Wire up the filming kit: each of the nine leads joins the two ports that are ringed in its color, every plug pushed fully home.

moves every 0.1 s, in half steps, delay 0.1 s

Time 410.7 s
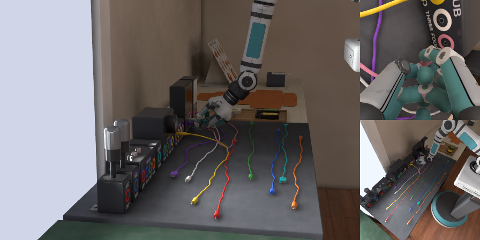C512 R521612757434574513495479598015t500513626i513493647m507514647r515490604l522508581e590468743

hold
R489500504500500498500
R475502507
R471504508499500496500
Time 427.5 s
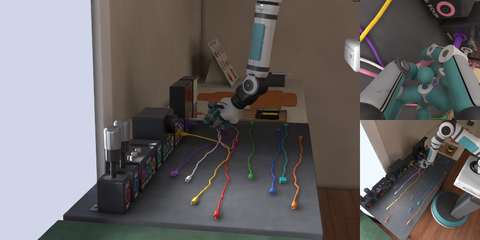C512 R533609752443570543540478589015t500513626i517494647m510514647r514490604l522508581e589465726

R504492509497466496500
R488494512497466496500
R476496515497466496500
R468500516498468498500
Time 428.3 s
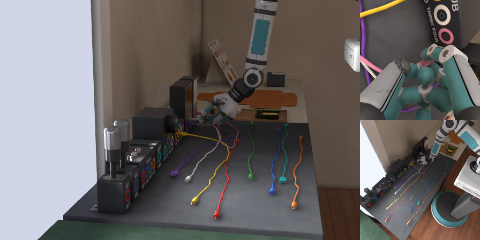C512 R524610756434574514497479598016t500513625i517494647m510514647r514490604l522508581e591465742

hold
R500498500
hold
hold
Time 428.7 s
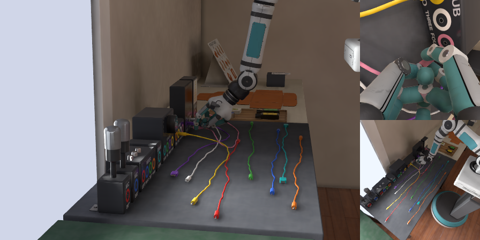C512 R521612757434574513495479598016t500513626i517494647m510514647r514490604l522508581e590468743

R494500503
R482504503498498498500
R476506504497498496500
R475504507499500496500
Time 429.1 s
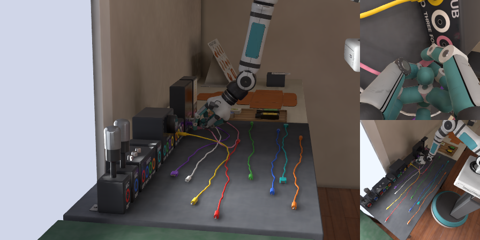C512 R518613757434575512494480598016t500513625i517494647m510514647r514490604l522508581e590469743

R479502506
R486500503
R492498501
R494498503
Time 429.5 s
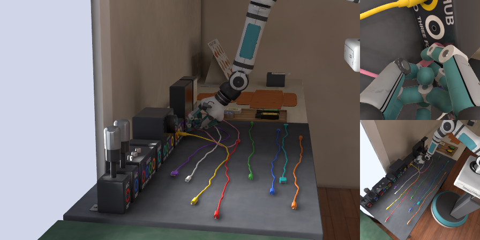C512 R514614758436576512494480598016t500513626i517494647m510514647r515490604l522508581e589471743

R496498503
R498496500
R496496501
R496500503
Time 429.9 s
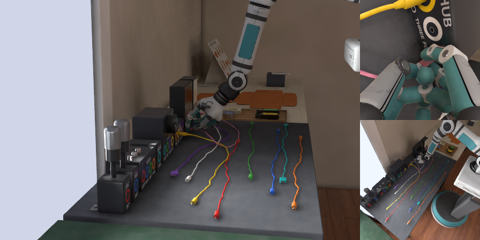C512 R513614758436576512494480598016t500513625i516494646m509514647r515490604l522508581e589471743

R497500505
R494496503
R490494502
R486494503
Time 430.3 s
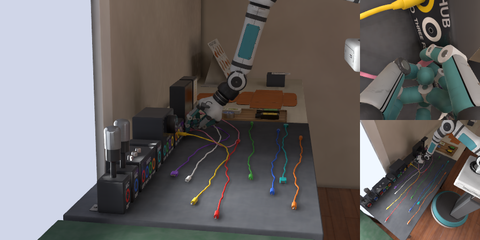C512 R512614759436576512494480598015t500513626i515493646m508513646r515490604l522508581e589471743

R487494505
hold
Ri505505503m508502504
Ri509508505m513503505
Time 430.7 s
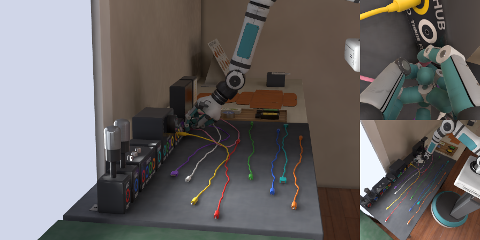C512 R511613759436576512494480598013t500513625i512492645m504512644r515490604l522508580e589471743

Rt500514475i512512505m518504506
Ri510512502m516502503
Ri506505501m507502502
Rt500515477i502499499m502501500
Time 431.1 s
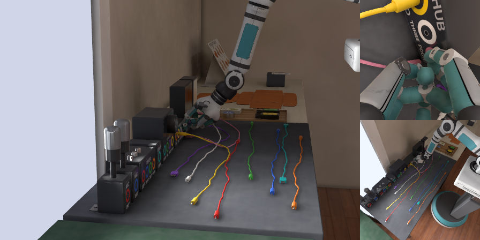C512 R511613759436576512494480598018t500513625i519500649m515514648r515489603l522508580e589471743

Ri498492498m496500498
R504494499500502500500i497487497m492500497
R522490496500504500500t500514476i494487496m490500497
R531488492500510500500t500514475i497498499m495500499
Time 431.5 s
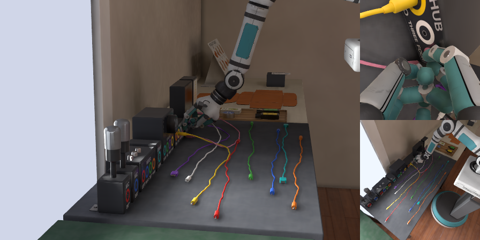C512 R511613759436576512495480598016t500514626i516491646m509514646r515490603l522508580e589470742

R529490490500520500500i500505502m501499501
R522494488500528500500i502507502m504499501
R518494488500532500500t500514477
R518494488500532500500i500502500
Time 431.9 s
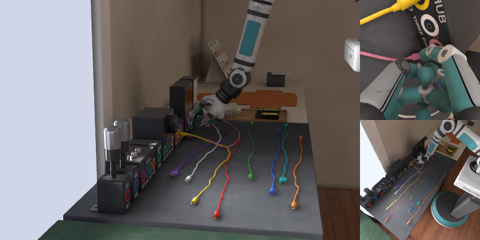C512 R516611757438576521508480598015t500514624i515493646m508513646r515489603l522508580e589468738

R519494490500532500500
R515494493500526500500t500514476
R511496496500520500500t500514475
R508498499500512500500
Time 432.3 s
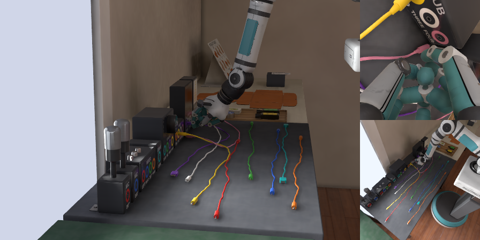C512 R520610755445576535531480593016t500514625i515495646m509513646r515489603l522508580e589467730

hold
Rt500514476
Rt500514477
R502498500
Rt500485516i510497501m507509501r494498510
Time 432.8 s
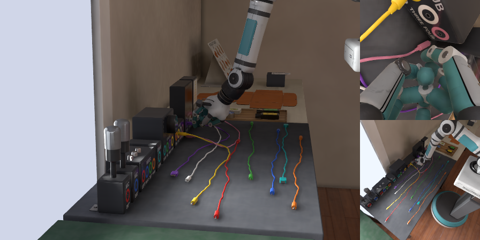C512 R520610755446576537534480592016t500514625i515495646m509513646r515489603l522508580e589467730

Rt500480512i510497500r494499510
Rt500479511r494499510
Rt500481507m502503500r497501509
Rt500486503r498501507
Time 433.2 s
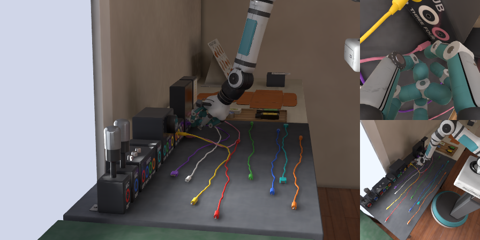C512 R520610755446576537534480592013t500496637i524492646m515520647r509489615l521508589e589467729

Rt500492501r499502507
Rt500497499r499502507
Rt500500498r499503507
Rt500498501r498503507
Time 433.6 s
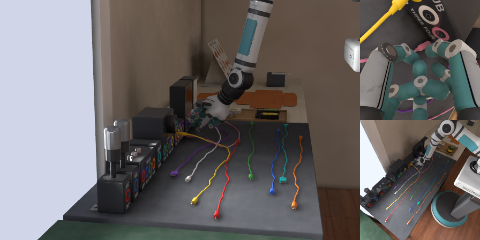C512 R520610755446576537534480592020t500484640i525492646m515521647r507491626l520507593e589467729

Rt500492507
hold
hold
hold
